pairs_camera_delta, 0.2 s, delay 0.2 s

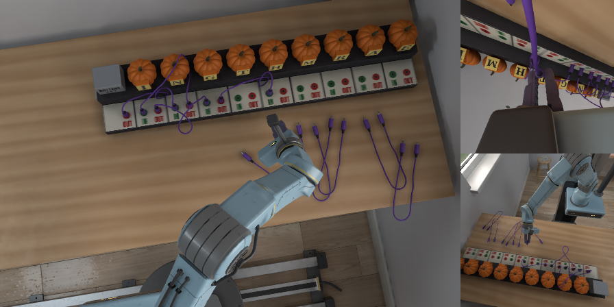R 129 -69 1121, -13 -62 77, -75 58 33, 11. Base. Camera 1200, 0 -15 -99

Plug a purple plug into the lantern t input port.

position x=-41 y=+4 z=-3 rotation rx=+5.4 ry=+27.0 rz=-37.5 grip=-11 | base forward=+0 left=+0 turn_left=+0.0
